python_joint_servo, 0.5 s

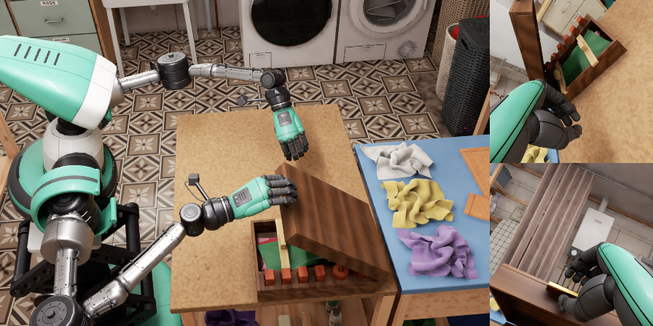R joints 111 99 -90 135 12 -29 91, 548 -297 286, 80 22 -56, 58 -8 81, 27, tips 15 27 124, 21 68 125, 4 69 125, -13 69 122, -28 71 109. L joints 103 17 -80 59 112 -66 -62, 643 -30 141, 24 -8 -97, 9 99 -6, 4, tips 15 -38 125, 21 -56 125, 4 -56 125, -12 -57 121, -27 -59 109. Torso joints 177. Base. Camera 333 -1077 1171, 12 71 -70, 98 -20 -4
right.servo_j([1.933, 1.730, -1.575, 2.358, 0.207, -0.509, 1.594])
right.gripper.move(0.027)
right.move_thumb(0.015, 0.027, 0.124)
right.move_index(0.021, 0.068, 0.125)
right.move_middle(0.004, 0.069, 0.125)
right.move_ring(-0.013, 0.069, 0.122)
right.move_little(-0.028, 0.071, 0.109)
left.servo_j([1.795, 0.298, -1.389, 1.022, 1.949, -1.153, -1.085])
left.gripper.move(0.004)
left.move_thumb(0.015, -0.038, 0.125)
left.move_index(0.021, -0.056, 0.125)
left.move_middle(0.004, -0.056, 0.125)
left.move_ring(-0.012, -0.057, 0.121)
left.move_little(-0.027, -0.059, 0.109)
torso.move(0.177)
base.move(0.000, 0.000, 0.000)

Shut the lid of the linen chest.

right.servo_j([1.914, 1.772, -1.582, 2.349, 0.256, -0.403, 1.604])
right.gripper.move(0.035)
right.move_thumb(0.015, 0.022, 0.124)
right.move_index(0.021, 0.072, 0.125)
right.move_middle(0.004, 0.072, 0.125)
right.move_ring(-0.013, 0.071, 0.122)
right.move_little(-0.028, 0.074, 0.109)
left.move_thumb(0.015, -0.037, 0.125)
left.move_index(0.021, -0.057, 0.125)
left.move_middle(0.004, -0.057, 0.125)
left.move_ring(-0.012, -0.057, 0.122)
left.move_little(-0.027, -0.060, 0.109)
